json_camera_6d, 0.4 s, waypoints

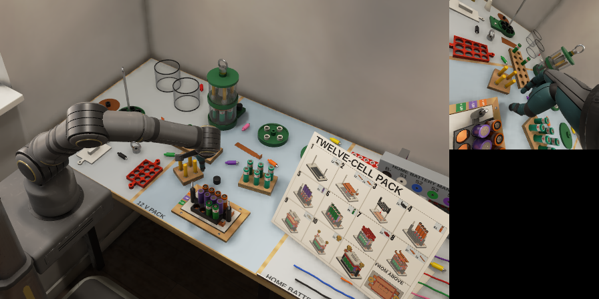R -67 41 1525, 0 73 69, -11 -68 72, 15, tips 12 20 104, 12 60 105, 5 36 62. Base. Camera 2029, 0 -72 -69
{"arm": {"position": [-0.067, 0.041, 1.525], "rotation": [-0.994, 0.071, -0.078, -0.106, -0.685, 0.721], "gripper": 0.015, "thumb": [0.012, 0.020, 0.104], "index": [0.012, 0.060, 0.105], "middle": [0.005, 0.036, 0.062]}, "base": [0.000, 0.000, 0.000]}

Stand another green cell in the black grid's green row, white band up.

{"arm": {"position": [-0.103, -0.078, 1.649], "rotation": [-0.999, -0.030, 0.027, 0.040, -0.690, 0.723], "gripper": 0.015, "thumb": [0.013, 0.020, 0.104], "index": [0.012, 0.060, 0.105], "middle": [0.005, 0.037, 0.063]}, "base": [0.000, 0.000, 0.000]}
